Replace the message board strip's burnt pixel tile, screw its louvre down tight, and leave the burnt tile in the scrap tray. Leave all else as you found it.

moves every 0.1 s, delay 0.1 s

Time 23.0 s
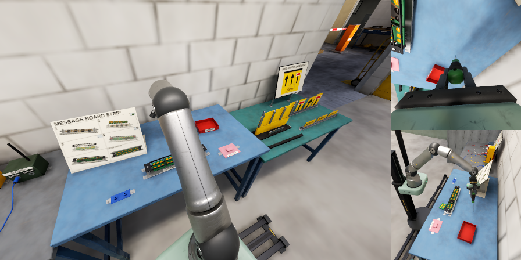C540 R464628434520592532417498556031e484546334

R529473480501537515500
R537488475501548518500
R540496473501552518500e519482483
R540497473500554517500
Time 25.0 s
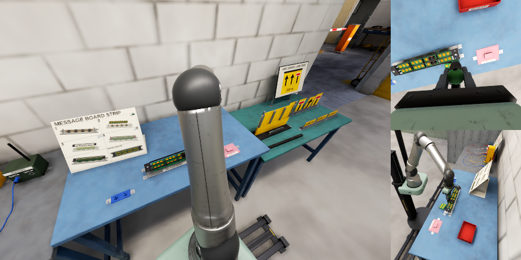C540 R511623401500600501597500525031e500531318

R500509499499475499500
R500509500499453499500
R500508500499444499500
R501508499499442500500
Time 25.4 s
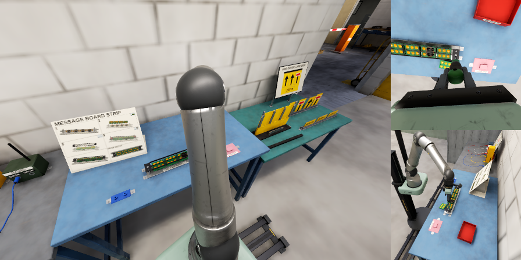C540 R511624402500600501566499575031e503530318

R501508500499441499500
R501508500499441499500
R501508500499442499500e512501503
R501508500499442499500
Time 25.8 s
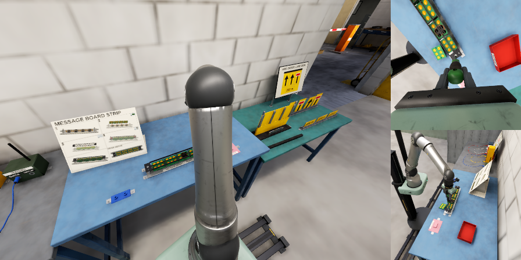C540 R511624402499600500483500599031e508530318

R501508499500442499500
R501508500500441499500
R501508500499442499500
R501508500499442499500
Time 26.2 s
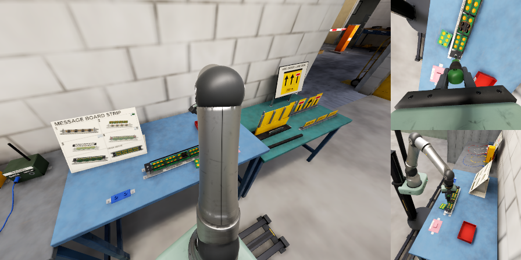C540 R511623402499600499413500549031e512530319

R501508500500442499500
R501507500500441500500
R501507500500441500500
R500507500500442499500
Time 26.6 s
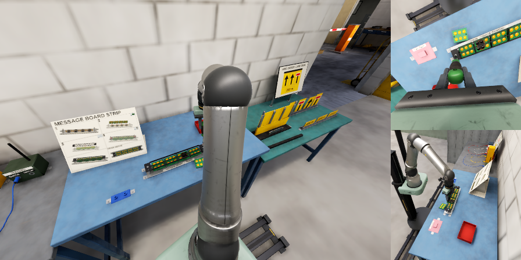C540 R511623401500600499407499463031e515530319

R500507500500442499500
R500507501500441500500
R501507500500441500500
R500507500500442500500e513502502
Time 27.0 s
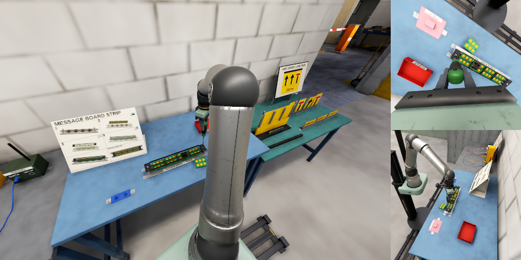C540 R511623402501600499470500405031e519530319

R500507500500442500500
R500507500499441500500
R500507500499441500500
R500507500499446500500
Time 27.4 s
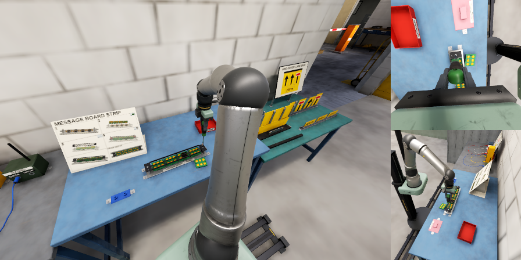C540 R511623402501600500555499417031e524531319

R501507499500467500500
R500507499500488500500
hold
hold
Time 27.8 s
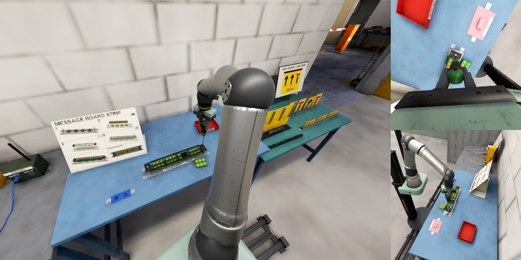C540 R511623402501600501577500437031e525531319

R500501500
R500495500499504500500
R500494500500524500500
R500497499500546499500
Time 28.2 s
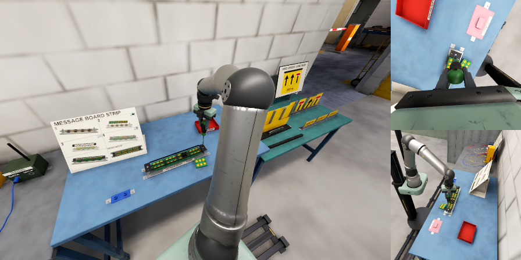C540 R511622401501600500566500425031e524530318

R500500500500555499500
R500500501500557500500
R500499500500558500500
R500499500500557500500
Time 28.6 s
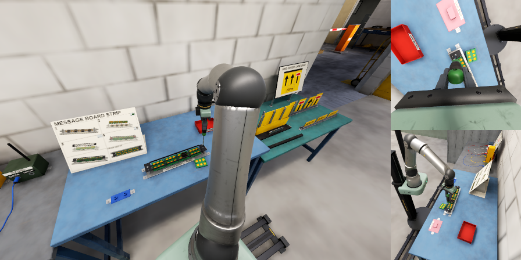C540 R511622401501600499485499401031e520530318

R500500500500557499500
R500500500500557499500
R499500500501557500500
R500500500501558500500e496499499
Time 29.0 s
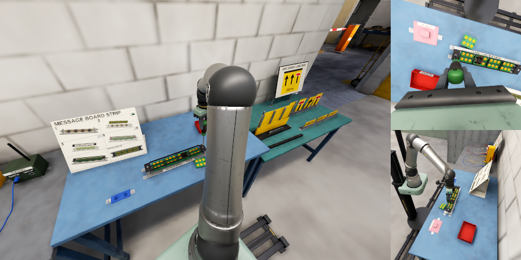C540 R511622401501600499414500449031e516530318

R500500500500558500500
R500500500500557500500
R499500500500557500500
R500500500500557500500
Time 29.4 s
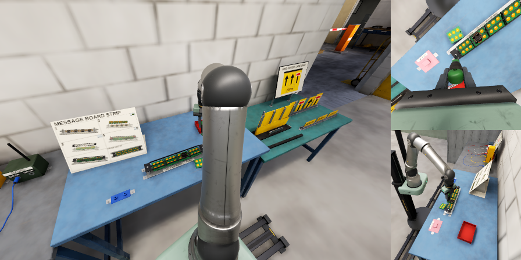C540 R511622401500600499406500535031e513530318

R500500500500557500500
R500500500500558500500
R500500500500558500500
R500500500500557499500
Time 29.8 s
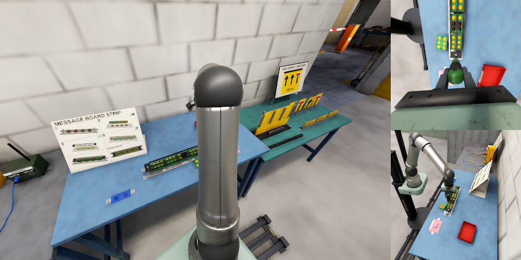C540 R511622401499600499468500595031e509530318

R500500500500557499500
R500500500501557500500
R500500500501557500500
R500499500500554500500
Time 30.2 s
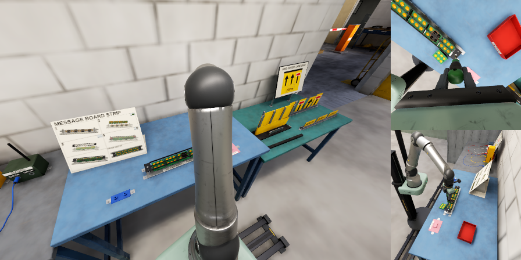C540 R511622401499600501553500585031e505530317

R500500500500533500500
R500500500500511500500
hold
hold
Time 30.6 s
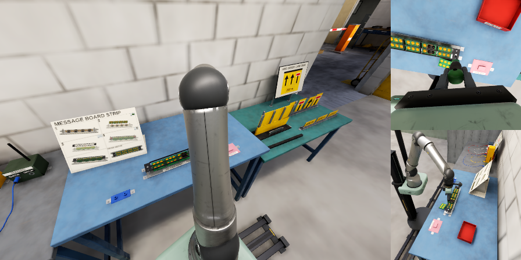C540 R511622401500600501576500565031e503530317

R501505500
R501508500500496500500
R500506501500475500500e507500502
R500504500500453500500e511500502
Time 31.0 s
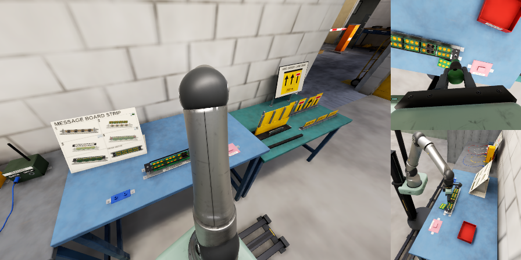C540 R511624402500600501564500577031e504530318

R500504500500444500500e511500501
R500504500500442500500
R500504500500442499500
R500504500500442499500
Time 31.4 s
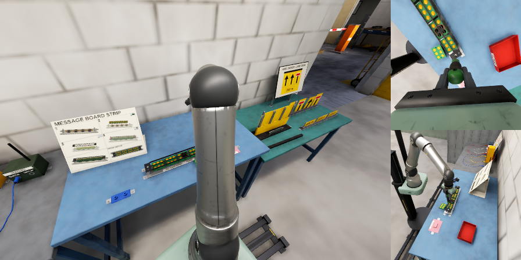C540 R511623402499600500483499599031e509530318

R501504500500442500500
R501504500499442500500
R500504500500441499500
R500504500500441499500
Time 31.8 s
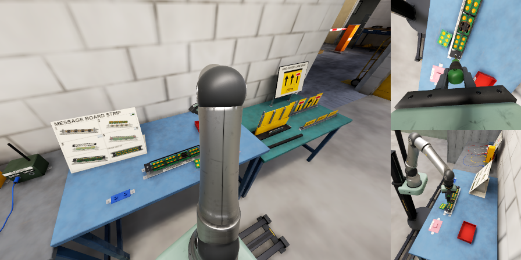C540 R511623401499600500413500549031e512530318

R501504500500441499500
R501503500500442500500
R501503500500442499500
R500503500500442499500
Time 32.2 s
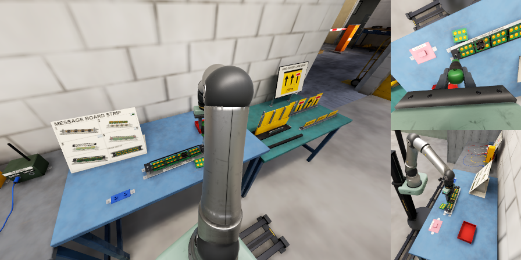C540 R511623401500600499407499463031e516530318

R501503501500442499500e512501502
R501503501500441500500
R501503500500442500500
R500503500501442499500
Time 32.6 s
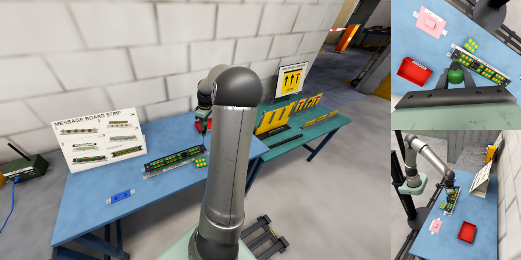C540 R511623401500600499470499405031e520531319

R500503500501441499500
R501503501500441500500
R501503501500442500500
R500503500500446500500
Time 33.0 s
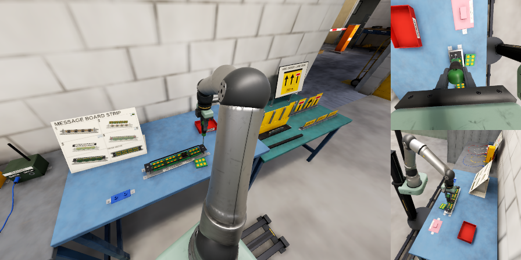C540 R511623401501600500555499417031e524531319

R500503500501466500500
hold
R500503501500498500500
hold
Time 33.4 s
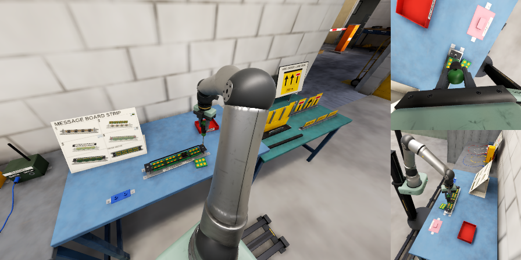C540 R511623401501600500577499437031e526531319

hold
R500499500
R500495500500504500500
R500494500500524500500
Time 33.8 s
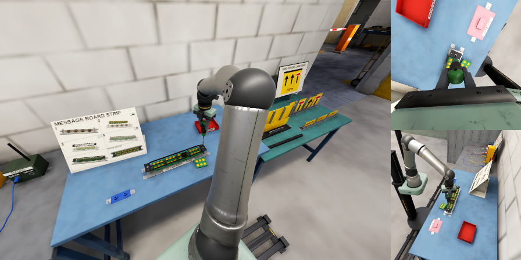C540 R511622401501600500576499435031e526531318

R500497500500546500500
R500500500500556500500
R500500500500557499500
R500499500500557499500
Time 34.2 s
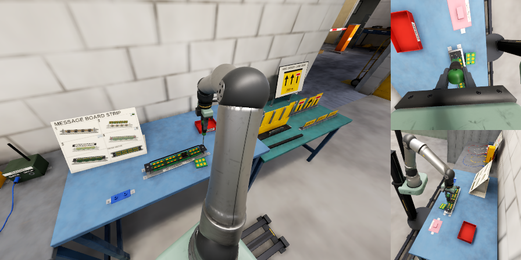C540 R511622401501600499507499400031e521530318

R500499500500557500500
R500500500501557500500e495500499
R500500500501557500500
R500500500500557500500
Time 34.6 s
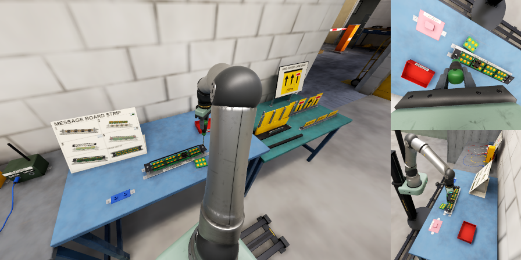C540 R511622401501600500427500431031e518530318

R500500500500558500500
R500500500500557500500
R500500499500557500500
R500500500500558500500
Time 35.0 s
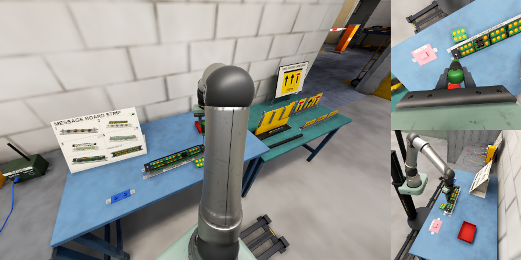C540 R511622401500600499401500513031e514530318

R500500500500558500500
R500500500500557500500
R500500500501557500500
R500500500501558500500
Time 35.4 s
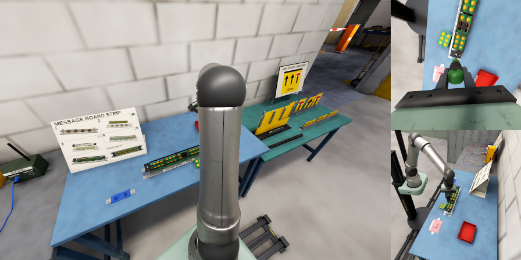C540 R511622401500600500448500585031e510530317

R500499500500558500500
R500500500500557500500
R500500500500557500500e495500499
R500500500501557500500
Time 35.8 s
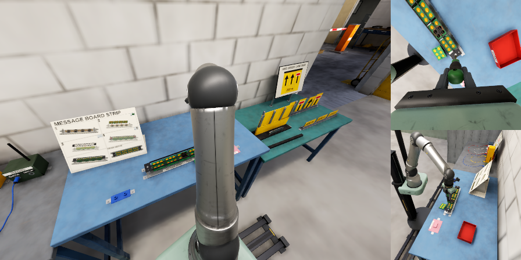C540 R511622401500600500533500594031e507530317

R500500500501554500500
R499502500500533500500
R500504500
R500505500500501500500
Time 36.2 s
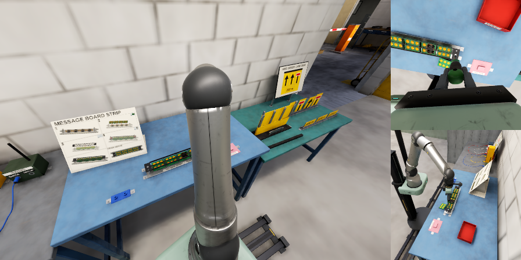C540 R511623401500600501575499566031e504530317

R500505500500496500500
R500504500500476500500
R500504500500454500500
R500503500500443500500
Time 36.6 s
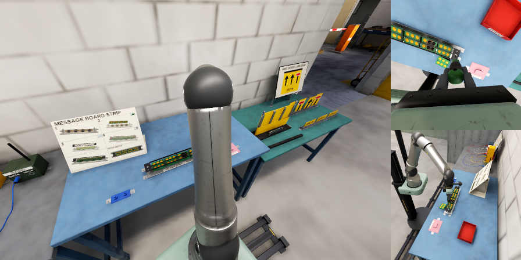C540 R511623401500600501548499588031e506530317

R500503500500441499500
R500503500500442499500
R501503500500442500500
R501503501499441500500
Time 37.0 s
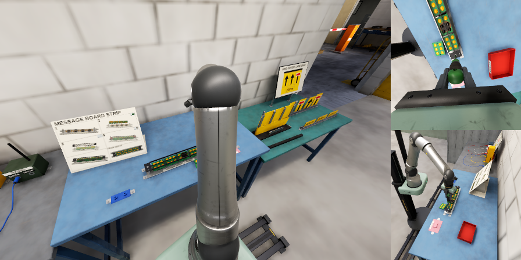C540 R511623401499600501462499592031e510530318

R500503501500441499500
R500503500500442499500
R501503500500442500500e512500502
R501503500500441500500
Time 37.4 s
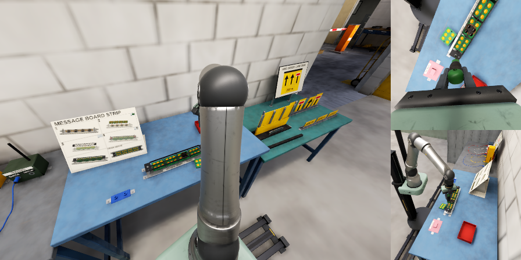C540 R511623401499600499404500528031e514530318

R501503500500441500500
R500503500500442499500
R500503500500442499500
R501503500500442500500
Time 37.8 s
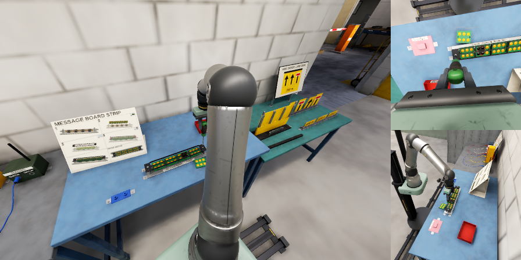C540 R511623401500600499418500443031e518530319

R501503500500441500500
R501503500500441500500
R500503500500442500500
R500503500500442500500
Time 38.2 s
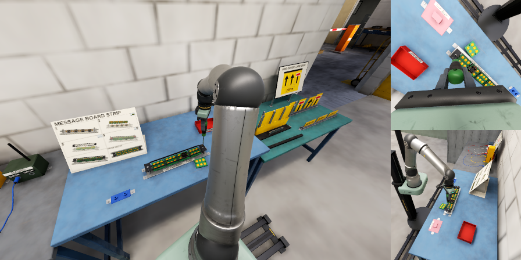C540 R511623401501600499492499400031e521531319

R500503500500441500500e514503501
R501503500500441500500
R501503500500446500500
R500503500500467500500
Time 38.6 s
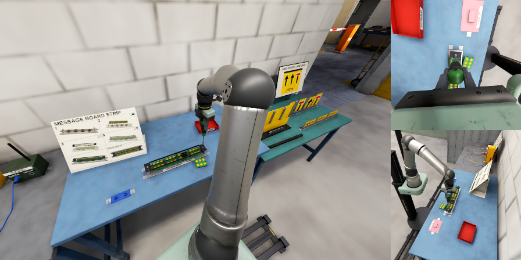C540 R511623401501600500570499429031e526531319

R500503500500488500500
hold
hold
R500498500
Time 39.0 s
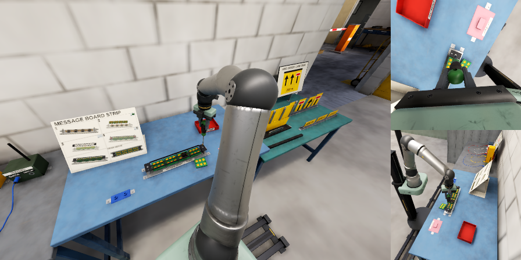C540 R511623401501600500577499437031e527531319

R500494500500503500500
R500494500500524500500
R500498500500547500500
R500500500500556500500
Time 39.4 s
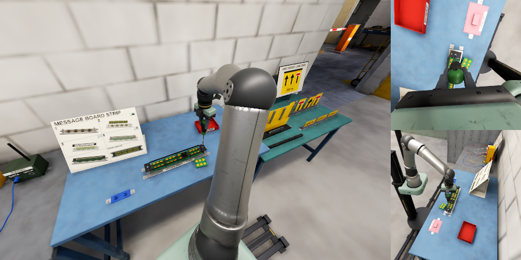C540 R511621401501600500549499413031e525531318

R500499500500557500500
R500499500500557500500
R500500500500557500500
R500500500500557500500
